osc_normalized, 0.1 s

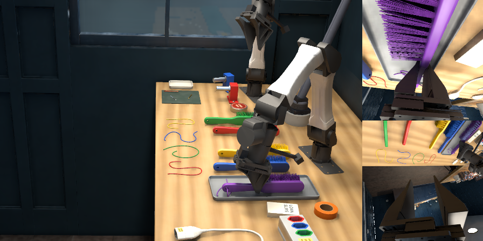R 213 27 312, 46 40 -79, -39 90 22, 45. L 350 471 22, 26 -4 -96, 17 99 0, 12. Camera 918 1693 812, -24 -88 -40, -97 25 4

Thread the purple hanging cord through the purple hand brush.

[0.000, 0.000, 0.000, 0.000, 0.000, 0.000, -0.20, 0.000, 0.000, -0.003, 0.000, 0.000, 0.000, 0.96]
